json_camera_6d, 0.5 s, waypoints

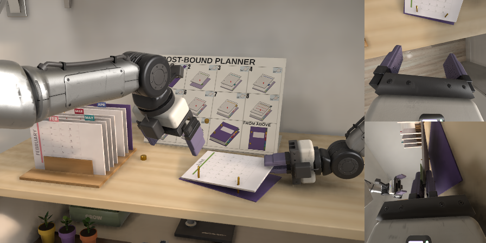R 215 104 934, -97 9 24, 18 90 41, 8. L -14 37 760, 31 68 66, 82 16 -55, 94. Base. Camera 1184, -1 -96 -29
{"right": {"position": [0.215, 0.104, 0.934], "rotation": [0.175, -0.436, 0.883, 0.182, 0.895, 0.406], "gripper": 0.008}, "left": {"position": [-0.014, 0.037, 0.760], "rotation": [0.479, -0.716, 0.507, 0.820, 0.160, -0.549], "gripper": 0.094}, "base": [0.000, 0.000, 0.000]}

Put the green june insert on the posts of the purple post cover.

{"right": {"position": [0.213, 0.107, 0.935], "rotation": [0.179, -0.392, 0.902, 0.227, 0.909, 0.350], "gripper": 0.030}, "left": {"position": [-0.014, 0.037, 0.761], "rotation": [0.480, -0.716, 0.507, 0.820, 0.160, -0.549], "gripper": 0.094}, "base": [0.000, 0.000, 0.000]}
